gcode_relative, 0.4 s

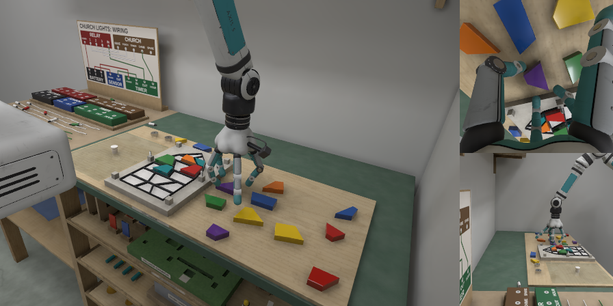R 564 -82 49, -1 1 -100, -36 93 1, 67, tips 0 -41 146, 111 -36 131, 25 34 146, -24 33 147, -113 -37 129. Base. Camera 20 -423 438, 75 49 -44, 57 -82 5

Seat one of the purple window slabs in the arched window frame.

G91 G1 X-0.5 Y-0.1 Z-1.6 A0.0 B0.0 C0.0 S67.5
